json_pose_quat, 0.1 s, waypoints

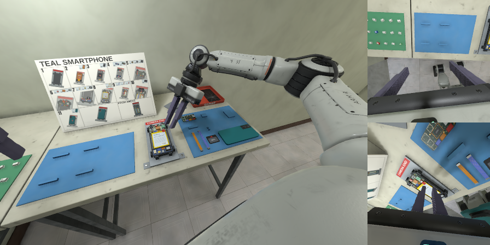R 490 -165 74, -6 52 -85, -93 -33 -13, 19. L 419 249 208, 0 0 -100, 0 -100 0, 128. Head -28 42. Camera 144 -40 406, 65 -35 -67, -48 -88 0
{"right": {"position": [0.490, -0.165, 0.074], "rotation": [0.204, -0.797, 0.540, 0.177], "gripper": 0.019}, "left": {"position": [0.419, 0.249, 0.208], "rotation": [0.000, 1.000, 0.001, 0.001], "gripper": 0.128}, "head": [-0.497, 0.733]}

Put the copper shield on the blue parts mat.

{"right": {"position": [0.501, -0.155, 0.074], "rotation": [0.239, -0.735, 0.602, 0.201]}, "left": {"position": [0.418, 0.249, 0.208], "rotation": [0.000, 1.000, 0.003, 0.000]}, "head": [-0.487, 0.735]}
